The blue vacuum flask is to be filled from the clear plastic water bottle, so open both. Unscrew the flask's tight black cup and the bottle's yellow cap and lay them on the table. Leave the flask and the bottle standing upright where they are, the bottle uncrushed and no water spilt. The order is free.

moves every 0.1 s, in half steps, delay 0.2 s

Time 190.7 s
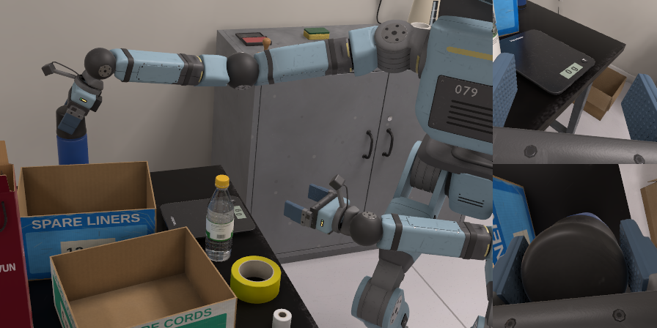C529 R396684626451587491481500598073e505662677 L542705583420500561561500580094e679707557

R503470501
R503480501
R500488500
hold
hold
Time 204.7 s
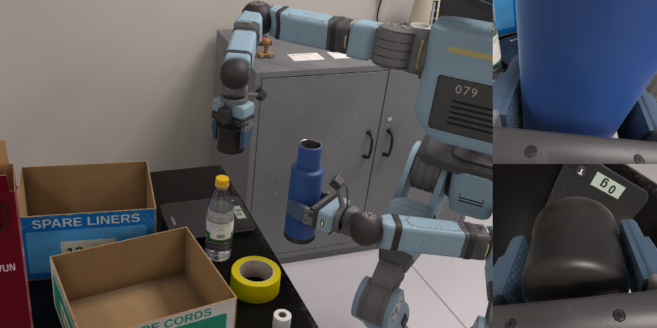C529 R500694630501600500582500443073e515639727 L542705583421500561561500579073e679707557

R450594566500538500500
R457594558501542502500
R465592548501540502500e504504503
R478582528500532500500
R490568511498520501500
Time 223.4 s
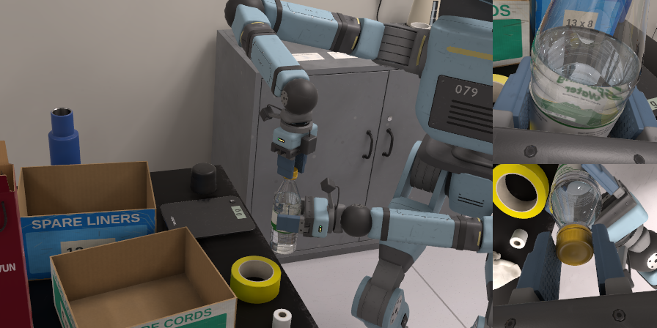C529 R535680569500600501566500575031e505617663 L530707570400500507507500600060e675701554

L500500500498500501496
L501500502498500501506
hold
L501498502497500499506
hold
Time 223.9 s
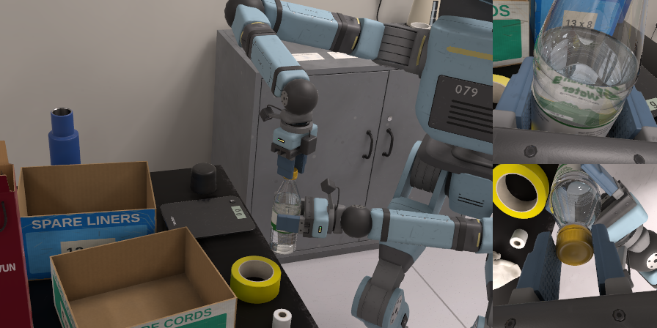C529 R535680569500600500566500575031e505617663 L530707570400500508508499600059e675702555

hold
R500498500500484500500 L501500502498500501506
R500498500500464500500
R500496500500434500500 L501500502497500499506
R502496499500406500500e500500500 L501498502
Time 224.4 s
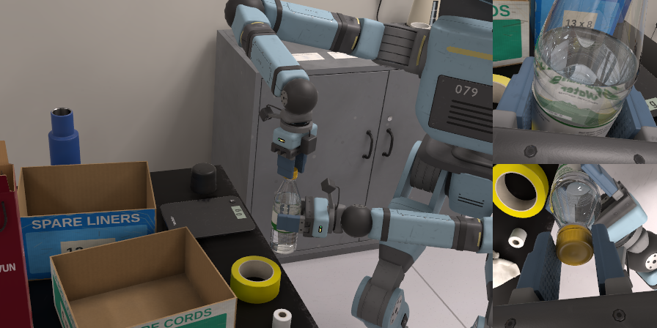C529 R535680569500600500563500577031e505617663 L530707570400500507507499600057e675701554

R502496499500394500500
R502496499500394500500
R500496500501394502500e500500500
R499498498501394502500
R499496498501394502500
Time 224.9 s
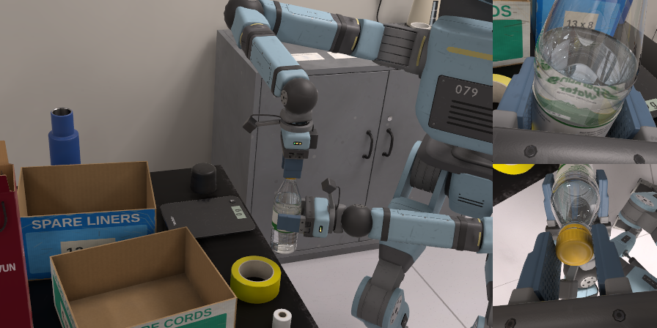C529 R535679569500600500487500599031e504619663 L530707570400500507507499600057e675701553

R500498500501396502500e499502498 L499500503497502499500
R498498501501396502500
R500496500499396503500e501500497
R499496498499396503500
R499498498499394503500
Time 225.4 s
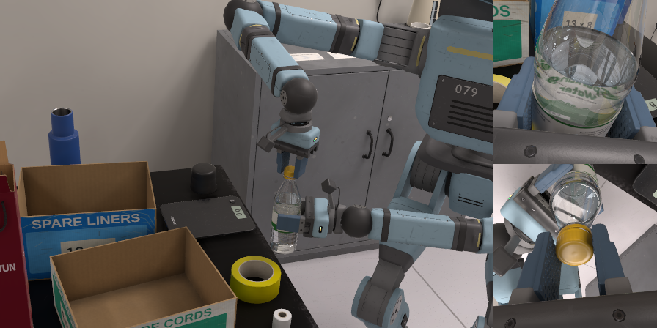C529 R535679569501600500409501542031e504620663 L530707570400499507507499600057e675702555

R499498498499394503500e500500500
R499496498499396503500
R499496498499396503500
R499496498499394503500e499504498
R499496498496394502500
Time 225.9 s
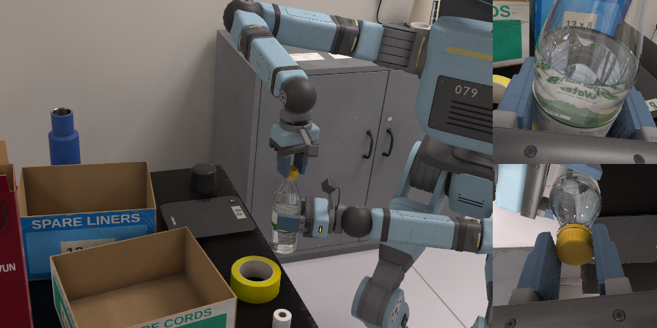C529 R535679569501600501415501447031e504621663 L530707570400499507507499600057e675702554

R499498498496396502500e500502500
R499498498499396503500 L499502503499500498506
R499496498498396501500e500502500
R499496498496396502500
R499494498496396502500e500496504
